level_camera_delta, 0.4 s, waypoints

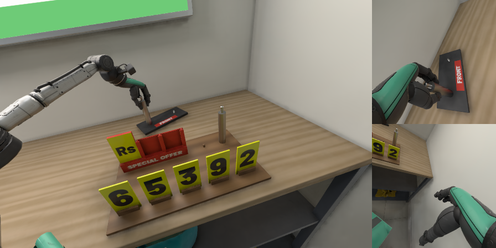R 313 82 -132, 0 100 0, 33 0 94, 96, tips 15 -12 123, 21 106 124, 4 106 125, -13 107 122, -28 104 102. L -225 241 575, -1 100 -2, -43 -2 -90, 16, tips 16 -31 124, 24 -64 125, 5 -62 124, -10 -42 56, -22 -42 51. Base. Head 30 18. Camera 357, -8 53 84, 99 14 0

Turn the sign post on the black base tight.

R500500500 L502498502501588499485t503475490i498511496m500511495r500500501l500500500 B500500500
